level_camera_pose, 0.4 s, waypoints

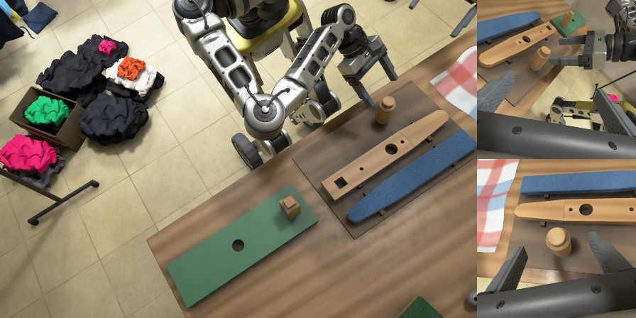R 222 864 534, 51 72 -48, -69 0 -73, 85. L 350 784 668, -62 46 -64, -79 -35 51, 110. Base. Camera 998, -14 91 39, 99 16 0
R555716383551572452431500427085 L588696417438546436421465551110 B500500500

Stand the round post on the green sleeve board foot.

R557724382551572452432500427082
